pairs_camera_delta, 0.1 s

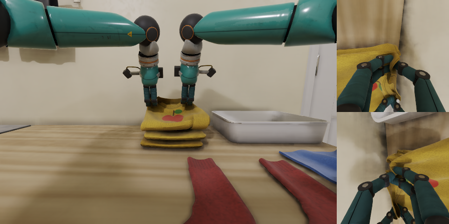R 64 -43 537, 0 74 67, -1 67 -74, 0, tips 0 -4 143, 12 9 146, -12 -1 142. L -59 -38 538, 0 74 67, -1 -67 74, 0, tips 0 7 143, 12 -7 145, -12 -6 144. Base. Head 0 9. Camera 940, 0 -99 -15

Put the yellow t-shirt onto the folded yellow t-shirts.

R: position x=+0 y=+8 z=+7 rotation rx=-0.5 ry=+0.0 rz=+0.0 grip=+1 thumb thumb_x=+0 thumb_y=+14 thumb_z=-9 index index_x=+0 index_y=-17 index_z=-8 middle middle_x=+0 middle_y=-5 middle_z=-3 | L: position x=+0 y=+8 z=+8 rotation rx=-0.5 ry=+0.0 rz=+0.0 thumb thumb_x=+0 thumb_y=-15 thumb_z=-8 index index_x=+0 index_y=+12 index_z=-6 middle middle_x=+0 middle_y=+9 middle_z=-4 | base forward=+0 left=+0 turn_left=+0.0 | head pan=+0.0 tilt=+0.1
